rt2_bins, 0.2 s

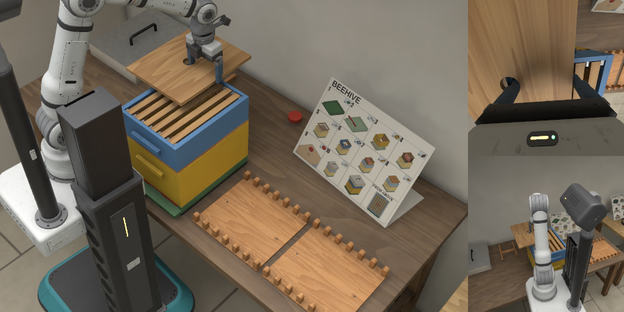R -23 -463 335, -1 -1 -100, -100 -8 1, 105. Base. Camera -1188 475 1552, 50 -46 -73, -67 -74 0

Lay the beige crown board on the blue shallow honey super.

0 102 155 128 128 128 129 35 128 128 128
